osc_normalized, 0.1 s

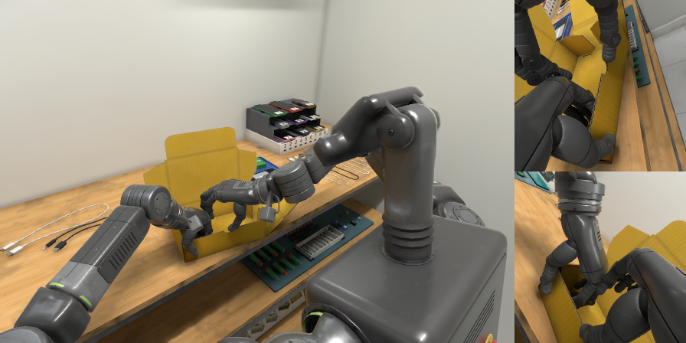R 483 56 927, 38 16 -91, 77 49 40, 49, tips 15 10 124, 15 65 123, 4 83 125, -13 84 122, -27 86 109. L 499 106 857, 0 -5 -100, -32 95 -5, 20, tips 18 -32 123, 20 -63 125, 3 -71 125, -13 -73 122, -27 -68 109. Base. Camera -29 392 1384, 66 -59 -47, -66 -75 3

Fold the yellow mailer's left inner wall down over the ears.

[0.036, -0.198, 0.067, -0.069, -0.034, 0.110, -0.26, 0.000, 0.019, 0.000, 0.008, 0.003, -0.002, 0.000, -0.019, 0.000, 0.000, -0.020, 0.000, 0.000, -0.016, 0.000, 0.024, 0.083, -0.025, -0.084, -0.002, 0.028, 0.68, 0.002, -0.011, -0.003, -0.001, 0.008, -0.001, 0.000, 0.000, 0.000, 0.000, 0.000, 0.000, 0.000, 0.000, 0.000, 0.000, 0.000, 0.000]
